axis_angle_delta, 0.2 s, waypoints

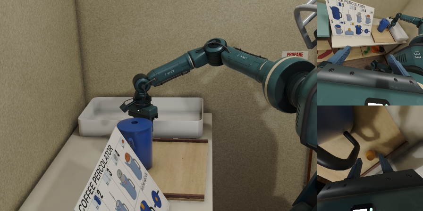R 429 -587 64, 0 -1 -100, 51 -86 1, 49. L 256 257 373, 45 -74 -50, -79 -59 17, 110. Base. Camera 905 884 771, -32 -88 -36, -93 36 -4

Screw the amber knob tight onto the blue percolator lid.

right position: -0.1 -0.1 -1.6; rotation: -0.36 -0.90 -0.25 0.1; gripper: 4.8
left position: 0.0 0.0 0.0
base: 0.0 0.0 0.0
